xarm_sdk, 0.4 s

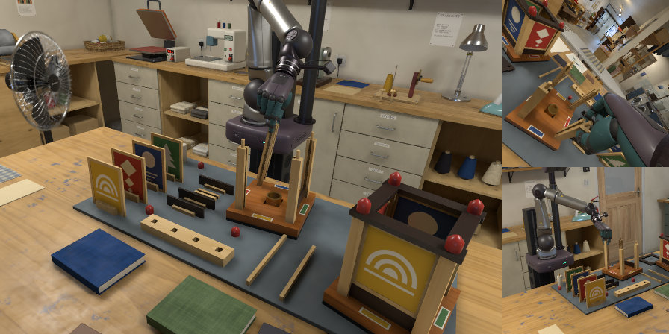R 435 250 208, 13 -10 -99, 98 15 12, 7, tips 16 31 124, 16 60 126, 7 45 62, -10 43 56, -22 42 51. Base. Camera 1188 608 493, -79 -44 -44, -50 86 5
arm.set_servo_cartesian([435.2, 249.9, 207.7, 173.1, 7.0, 97.6])
arm.set_gripper_position(62)
arm.move_thumb(15.9, 30.7, 124.0)
arm.move_index(16.0, 60.1, 125.5)
arm.move_middle(6.6, 45.4, 62.2)
arm.move_ring(-10.0, 42.6, 55.5)
arm.move_little(-22.0, 41.8, 50.5)
base.move(0.0, 0.0, 0.0)

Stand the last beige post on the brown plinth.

arm.set_servo_cartesian([458.3, 233.4, 201.8, 178.5, 1.1, 98.0])
arm.set_gripper_position(0)
arm.move_thumb(17.2, 41.8, 121.0)
arm.move_index(17.6, 49.3, 122.1)
arm.move_middle(6.6, 45.4, 62.1)
arm.move_ring(-10.5, 42.1, 55.7)
arm.move_little(-21.6, 41.8, 50.5)
base.move(-0.2, 0.2, 0.0)
